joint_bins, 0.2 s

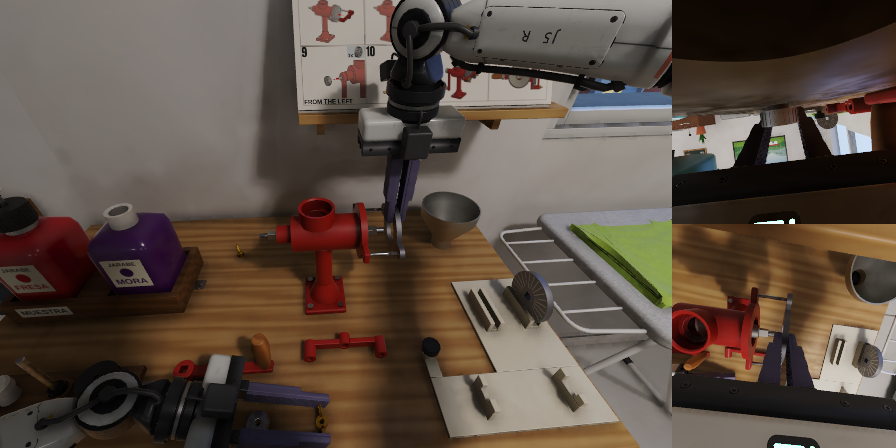R joints 116 25 -106 78 -70 89 -129, 538 -144 198, 7 -1 -100, -2 -100 1, 8. L joints 42 56 -79 117 -53 29 -83, 315 -1 7, -4 -94 -35, 100 -4 0, 38. Torso joints 355. Base. Head -6 38. Camera 156 -9 479, 79 -8 -61, -10 -100 0

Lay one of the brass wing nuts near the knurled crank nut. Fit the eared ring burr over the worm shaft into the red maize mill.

127 120 130 124 129 128 131 0 128 128 128 128 128 128 128 56 128 128 128 128 128 128
